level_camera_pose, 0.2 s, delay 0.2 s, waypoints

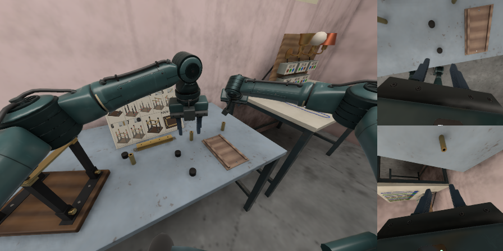R 231 270 608, 30 63 72, -92 1 38, 43. L 3 263 358, 4 99 11, 100 -5 7, 51. Base. Head -10 34. Camera 502, 0 56 83, 100 0 0
R558568402530563572408501538043 L501566340504599511600495507051 B500500500 E500500

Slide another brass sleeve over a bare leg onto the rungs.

R556593410523564574404500529043 L505594340502600506600497507051 B500500499 E501500
